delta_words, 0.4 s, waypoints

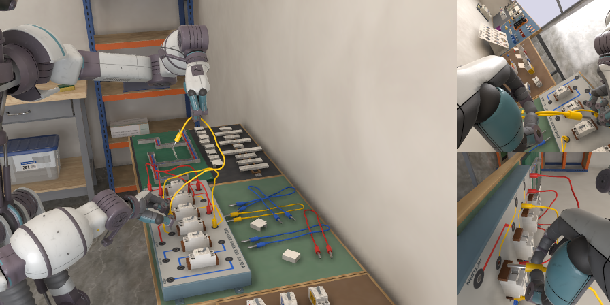R -191 738 1296, 80 53 27, -24 -12 96, 0, tips 22 43 132, 28 69 135, 8 55 79. L -110 465 1378, 0 100 -3, -24 3 97, 0, tips 25 -49 133, 28 -63 134, 9 -56 78. Base. Camera 843, -1 38 92, 100 4 0

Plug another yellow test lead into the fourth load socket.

R left 1 down 9 away 2 tipright 1t505522489i503480487m500500500 L right 0 open 1t503478487i505519486m500500501 B500500500
